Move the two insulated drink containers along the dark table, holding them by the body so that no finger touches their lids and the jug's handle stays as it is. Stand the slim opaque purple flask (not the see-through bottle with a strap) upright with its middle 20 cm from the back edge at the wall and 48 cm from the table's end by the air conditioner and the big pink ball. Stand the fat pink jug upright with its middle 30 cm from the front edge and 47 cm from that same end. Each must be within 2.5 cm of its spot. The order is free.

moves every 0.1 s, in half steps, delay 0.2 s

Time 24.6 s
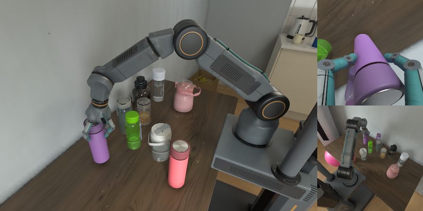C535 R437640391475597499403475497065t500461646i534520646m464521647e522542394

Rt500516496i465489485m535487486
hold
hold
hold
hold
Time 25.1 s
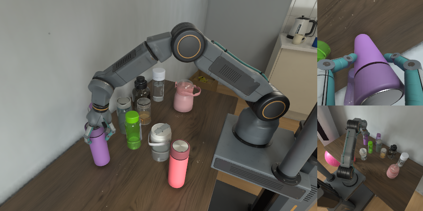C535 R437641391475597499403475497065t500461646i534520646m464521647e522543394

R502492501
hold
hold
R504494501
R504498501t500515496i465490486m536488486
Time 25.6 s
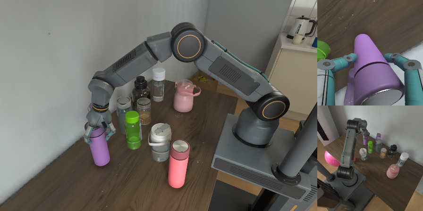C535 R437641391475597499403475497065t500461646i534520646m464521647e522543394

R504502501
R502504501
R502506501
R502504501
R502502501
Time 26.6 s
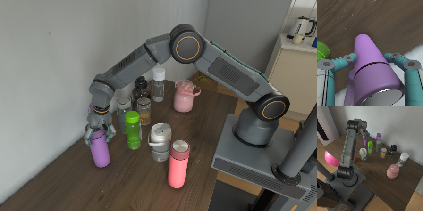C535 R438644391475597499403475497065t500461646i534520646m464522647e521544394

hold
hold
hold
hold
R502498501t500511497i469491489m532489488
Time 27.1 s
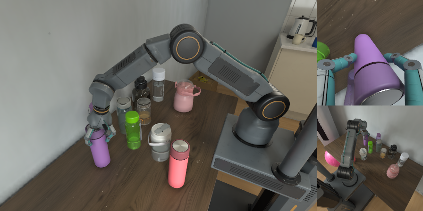C535 R437644391475597499403475497065t500461646i534520646m464522647e521544394

Rt500505499i487496497m514496497
Rt500499500i501500500m499500500
Rt500497500i502501500m498501500
Rt500496500i503502500m497502500
Rt500486500i512508500m489507500
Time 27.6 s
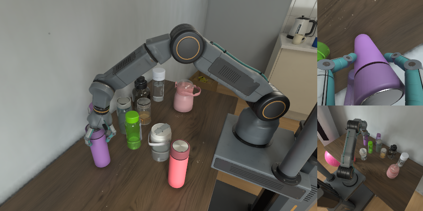C535 R438644391475597499403475497069t500458646i536521646m462522647e521544394

Rt500478500i518511500m486508500
Rt500485500i513508500
Rt500494500i506503500
Rt500501500m498501500
hold
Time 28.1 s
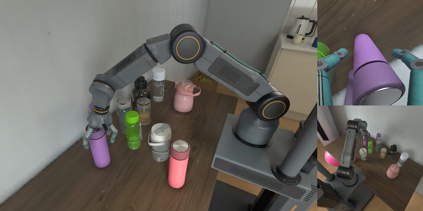C535 R437644391475597499403475497105t500439647i552530647m448530647e521544394

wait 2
R502472501
R502444501
R501408502
R502382501t500494500i505503500m495503500
R502366501498502501500t500482500i516509500m485508500
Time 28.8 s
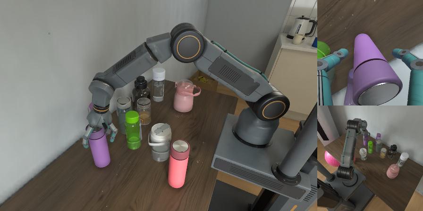C535 R437638391475597499403475497104t500440647i552530647m448530647e523541394

R503356503499506502500t500482501i518510500m483510500
R509360508498516507500t500488500
R516370518497530509500t500494499
R531392534497540509500t500496499
R544418554495546506500t500498500
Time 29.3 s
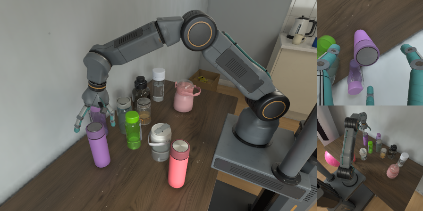C535 R438614392473596500404473501142t500421647i570541647m430541647e532531395

R555448569496548499500
R559472578494550495500t500501500
R562488579496550493500
R562494579496550493500
R562496579496548495500
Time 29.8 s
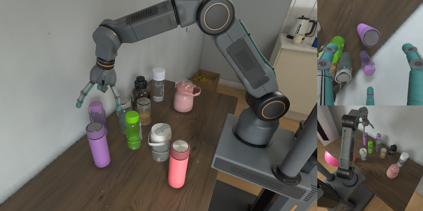C535 R447600403472596506410472532142t500419647i571541647m430541647e541521399

R562498579496548495500
R562498579498548494500
R562498579498550494500
R561498577499550496500
R561498577499550496500
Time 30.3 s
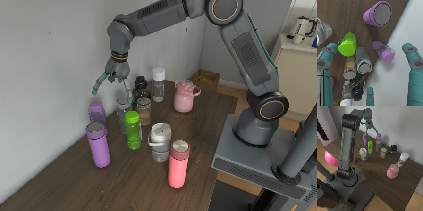C535 R459600419479597511424476561142t500419646i571541647m430541647e548517404

R559498576499550498500
R559498576499550498500
R559500576499550498500
R559498576499550498500
R558498574500550500500
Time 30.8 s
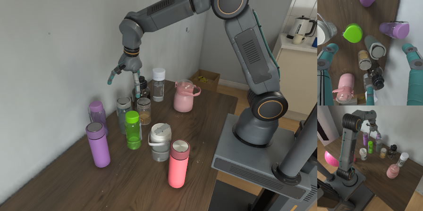C535 R470600434485598516450478584142t500419646i571541647m430541647e553514409

R558498572502550499500
R558498574502548499500
R558498572502548501500
R556498573502548501500
R556498573502550501500
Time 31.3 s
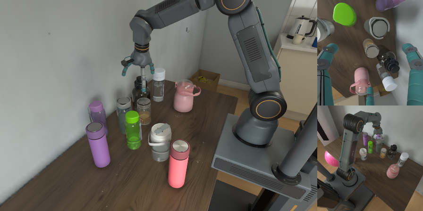C535 R482600449492598520481478596142t500419646i571541647m430541647e558512413

R556498573502550501500
R556498573503550503500
R558498572503550503500
R557500570505548503500
R557502570505548503500
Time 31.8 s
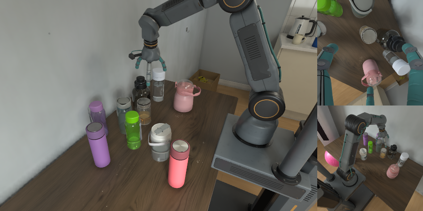C535 R494600465498597524518477596142t500419646i571541647m430541647e561511418

R555506571505548503500
R553512572504550501500
R553524570504550499500
R550538566503550497500
R546554561501548496500
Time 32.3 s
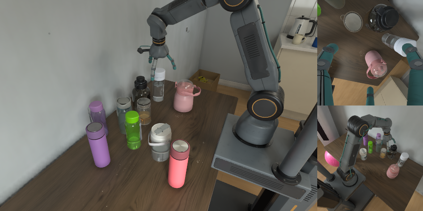C535 R505602479506597526549475584142t500419646i571541647m430541647e563512424

R542572554500548494500
R535588548499548490500
R529604539500548487500
R519614530502546485500
R512620519504544484500
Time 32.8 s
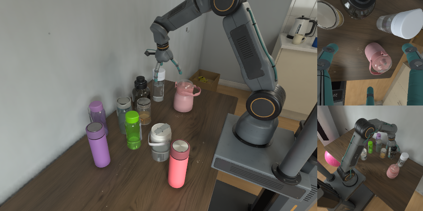C535 R513616490519596522572472563142t500419646i571541647m430541647e557520434

R507616510504538486500
R504600505505532488500
R502578501503524491500
R502548499
hold
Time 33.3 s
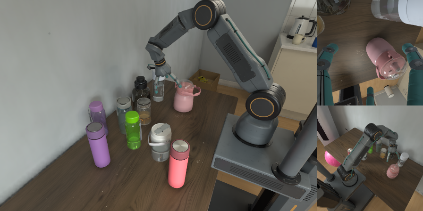C535 R515638493533593517583463542142t500419646i571541647m430541647e545534443

hold
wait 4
R499500498
hold
hold
R510520505501502498500
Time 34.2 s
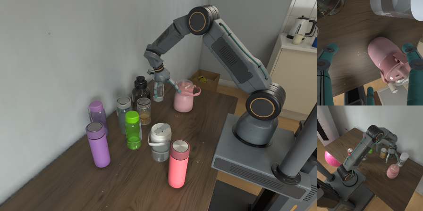C535 R515641493534593516584462539142t500419646i571541647m430541647e543536444

R522544510504502493500
R537578518505502488500
R547598523506502486500
R554606525507502483500
R554602525511502480500
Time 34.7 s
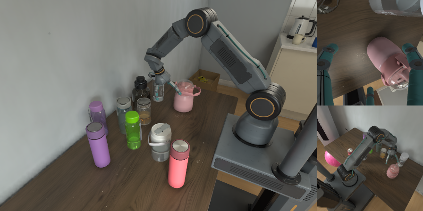C535 R519649494538591517582458538142t500419646i571541647m430541647e541542448

R549580523512502478500
R541554519513500475500
R532528515511500476500
R526514511510500478500
R523506508507500483500
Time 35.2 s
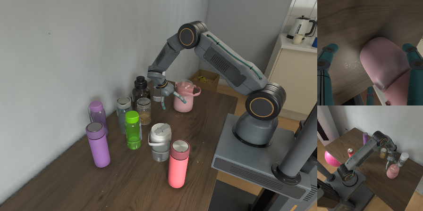C535 R529666500553582524575442533142t500419646i571541647m430541647e535555453

R523500508
R518498505503500495500
R512498505501500498500
hold
hold
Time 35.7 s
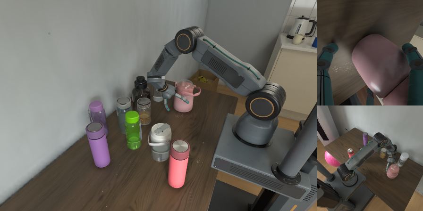C535 R533667501559577526570436531142t500419646i571541647m430541647e534557454

hold
R502498499
R502500499t500506500i495497500m504497500
R504504501t500512500i490494500m510494500
R504510501t500512500i490494500
R504516501t500509500i502502500m503498500
R504520501t500506500m498502501
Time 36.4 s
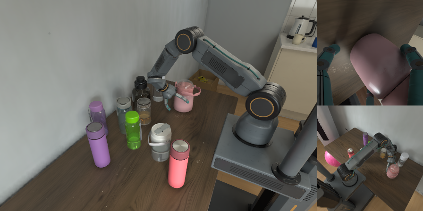C535 R534667502559576526570435531133t500428647i566537646m435537647e534558454

R504520501t500504500m498502501
R504516501t500504500
R504512501t500504500
Rt500503500
R504506501m499500500
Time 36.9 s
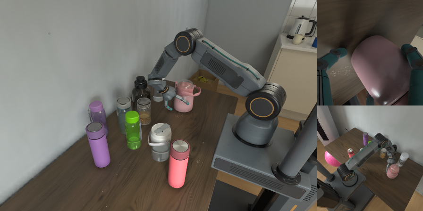C535 R534671502559577526570436531130t500439647i569540647m433539647e534560455

hold
Rt500499500
Rt500499500
Rt500494500i499499500m501500500
Rt500495501i491494503m509495503
Rt500504502i479488505m521488505
Rt500514501i466481505m533481504
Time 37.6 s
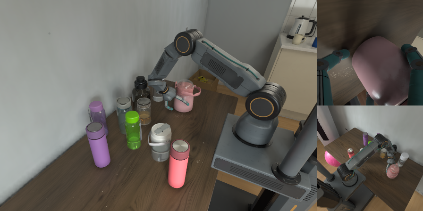C535 R534671502558577526570436531126t500443646i568539647m433538647e534560455

Rt500516500i465482504m535481503
Ri466484503
Ri466487502
Rt500501500
hold
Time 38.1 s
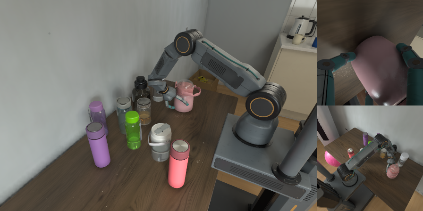C535 R534671502559576526570435531108t500458647i565530649m436533649e534561455

hold
hold
hold
hold
hold
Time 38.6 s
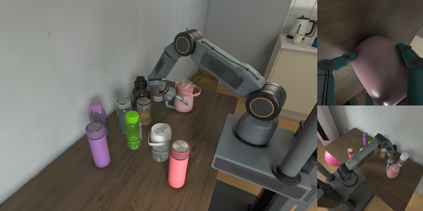C535 R534671502560576526569435531107t500459647i565530649m436533649e534561455

hold
R502502499501504502500t500497501i471487503m530487503
R502500499501506502500t500486502i486496503m515495503
R502496499t500469501i501505500m499504500
R502490499t500467499i506509498m493507498
R502482499t500474497i506510497m493508497
R500482500t500475495i505509497m494506497
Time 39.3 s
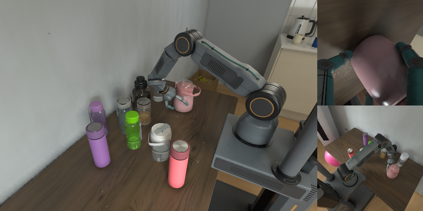C535 R534670502560576525570435529123t500442651i568532648m434536649e534560455

R500484500t500477494i501506499m498502499
R500488500t500491496i494500500m505497500
R502498499t500510498i488495500m511493500
R502508501t500514499i489494500m510494500
R504514501t500511500i501501500m503498500
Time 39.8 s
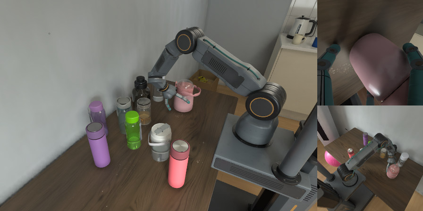C535 R534667502559577525571436529142t500421647i569540646m433539647e535558455

R504518501t500505500m498501501
R504518501t500504500
R504516501t500504500
R502512499t500504500
Rt500503500
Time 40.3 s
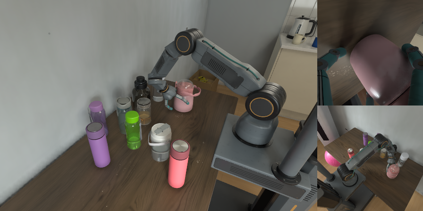C535 R535671502560576525571435529130t500439646i570540646m434538647e534560456

hold
R504502501
hold
Rt500499501
Rt500498501
Rt500494501i490495503m508496502
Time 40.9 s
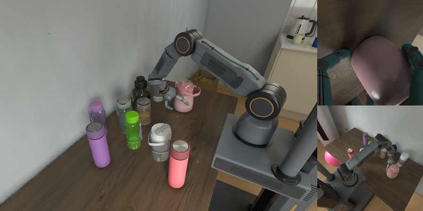C535 R534671502559577525571436529126t500444647i570540646m434538647e534561456

Rt500503501i478488505m520489504
Rt500513500i466481505m532482503
Rt500516500i463480504m535481502
hold
hold
Ri464488502m536483501
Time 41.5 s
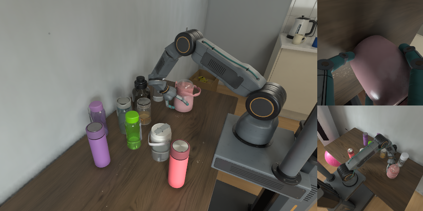C535 R535671503560576526570435529110t500456648i566531648m436533648e534561456

Ri464490502
hold
Ri464491502
hold
Ri464492502
Ri463492502m536482501
R502502499
R502498499i463493502
R502492499
R501488498i463493502
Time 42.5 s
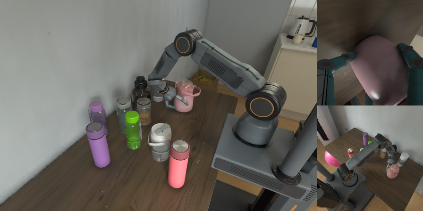C535 R535671503560576526570435530109t500457647i565532648m436531648e534561456

R501482498i463494502m536485501
R501474498m537487501
R501468498t500502500m537490501
R500462500i465494501m538495500
R500456500t500501500i465493501m537498500
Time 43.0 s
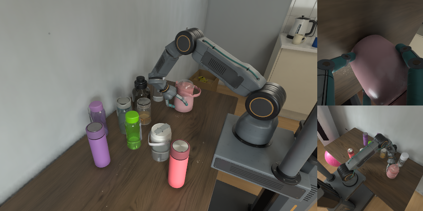C535 R535668502559577525571436529104t500457648i563530649m437521649e535558455

R500454500m537500500
R499454498i466493501m536501500
Ri467493501
Rt500502500i469489501m531495500
R502498499t500501499
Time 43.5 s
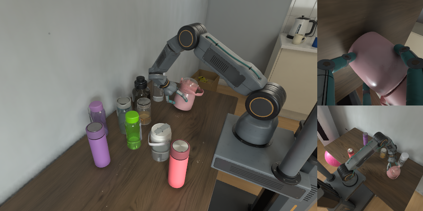C535 R535661502559577525571436529093t500458648i555526651m445523650e537553454

Rt500513496i469487490m531487490
Rt500524493i470486486m528486487
Rt500532491i473486485m525486486
Rt500524493m515491492
R499498498t500511497i494497497m506497497
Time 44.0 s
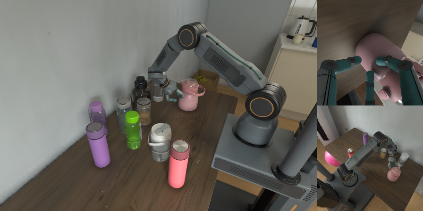C535 R535660502560576525571435529014t500481641i512507639m489506639e537553454

R494500495500498500500t500482509i515509510m485509510
R491500492500496500500t500449513i542524515m456526515
R489502491500494500500t500435507i559534509m440535509
R491504490499494502500t500452499i547527500m452528500
R491504492499494502500t500473495i527516495m473516495
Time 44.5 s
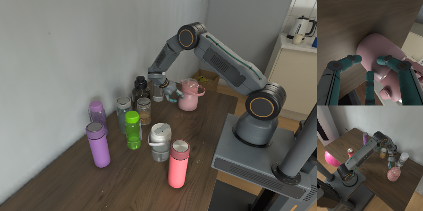C535 R534661502559576526570435530086t500446652i543524652m457525652e536553453

R494504494499494502500
R496504493t500495498
R498506494500494500500t500498499
R501506496
R501506496500494500500t500501500
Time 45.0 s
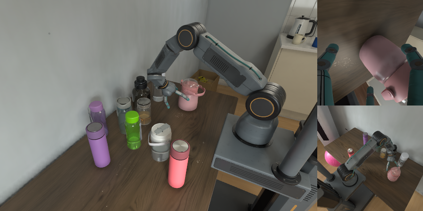C535 R532662500557577528569436533142t500419647i569540647m430541647e535553452

R503506495t500501500
R503506497499496502500
R503506497499496502500
R506506498
R506506498500496500500
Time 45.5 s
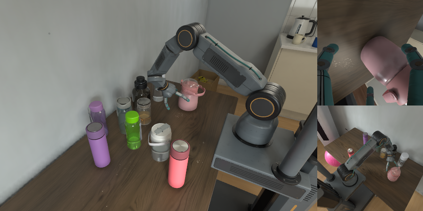C535 R532664500556578529569437536142t500419647i569540647m430541647e535553451

R506506498500496500500
R506506498
R506504498
R506504500500498500500
R506504500t500499500i502501500m499500500
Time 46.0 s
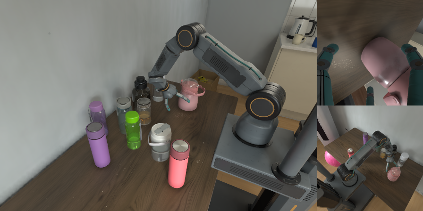C535 R533665499555578530568437537142t500419647i569540647m430541647e535553451

hold
Rt500499500
hold
hold
R517502507t500501500i499499500m501500500
R530504516
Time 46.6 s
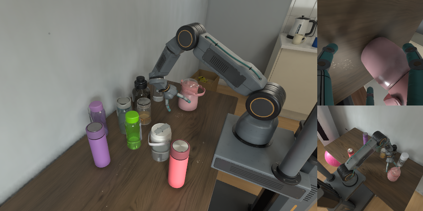C535 R534666499555577531568437538142t500418646i571541647m429541647e535553452

R540506521
R542504523
R535502519502500499500
R530498516501500498500
R519498509
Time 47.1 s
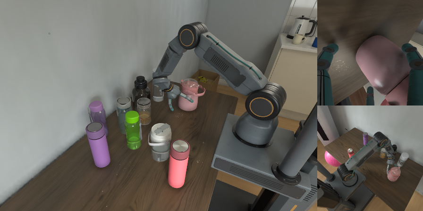C535 R541667503555577531568437537142t500419647i570540647m430541647e538553455

hold
hold
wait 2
R502498501
R504500501t500506500i495498500m504497500
R505504503t500512500i490495500m509494500
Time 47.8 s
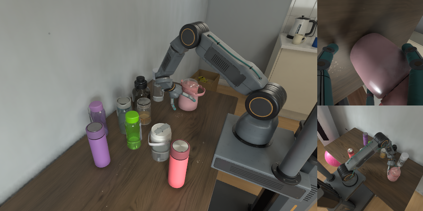C535 R542667504556577531567436537142t500419647i570540647m430541647e539553456

R507512502t500511500i490495500m509495500
R506516500t500509500i502501500m500500499
R504520501t500506500m498502500
R504520501t500505500
R505518503t500504500
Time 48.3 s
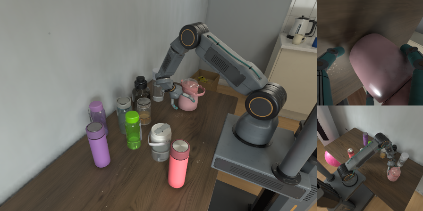C535 R543669505556577531567436537132t500434647i569539646m434538646e539554457

Rt500504499
Rt500502500
Rt500501500
hold
Rt500500501
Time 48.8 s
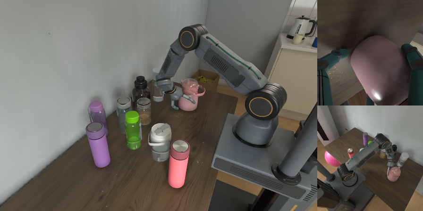C535 R544671505556577531567436538128t500443646i569540647m433539646e539556458

hold
Rt500492500i497498501m504498501
Rt500498501i485492504m515491504
Rt500509501i472484505m528484504
Rt500517500i462479504m537479502
Rt500516499m537480502
Rt500509499i463482503
hold
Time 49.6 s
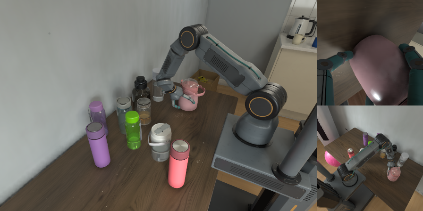C535 R544671505556577531567436537114t500453648i566535648m436534647e539556458

Ri463483503
hold
Rm537482502
hold
hold
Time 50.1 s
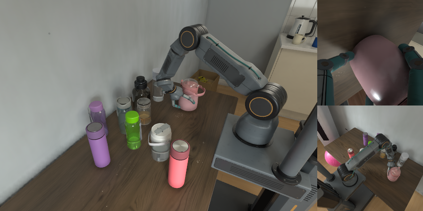C535 R544671505556577531567436537115t500454648i567535648m435535647e539556458

R498502499t500503500i481491504m519491503
R497500497t500499500i500500501m500500501
R497494497t500498500i502501500m498501500
R497488497t500496500i502501500m497501500
R497480497t500485502i502502500m496503500
R494476495t500478502i502504500m496504500
R495480497t500475499i501503499
R497484497t500491498i495500499m505499499
